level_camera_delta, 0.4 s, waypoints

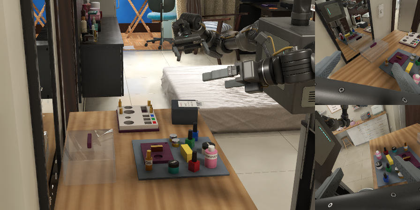R 149 418 1760, 20 28 -94, -98 14 -16, 110. L 163 333 1102, -80 32 50, 59 38 71, 110. Base. Camera 1577, 0 34 94, 100 -1 0

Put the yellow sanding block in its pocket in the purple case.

R486566406522496509460 L501500500
